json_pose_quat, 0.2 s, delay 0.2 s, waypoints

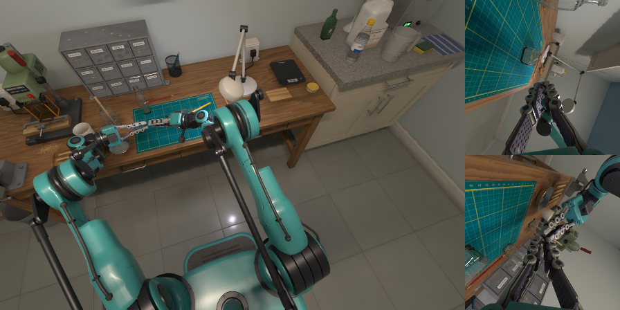R 735 136 119, 42 86 -27, -22 39 89, 6. L 743 186 114, 29 -94 -18, 54 0 84, 7. Camera 42 -19 865, 49 -16 -86, -30 -95 0
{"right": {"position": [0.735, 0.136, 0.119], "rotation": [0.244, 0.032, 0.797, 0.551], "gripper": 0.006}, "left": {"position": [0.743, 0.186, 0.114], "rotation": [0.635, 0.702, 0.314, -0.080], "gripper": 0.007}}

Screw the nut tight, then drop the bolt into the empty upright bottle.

{"right": {"rotation": [0.258, 0.010, 0.798, 0.544], "gripper": 0.015}, "left": {"position": [0.744, 0.186, 0.114], "rotation": [0.633, 0.702, 0.316, -0.079], "gripper": 0.000}}
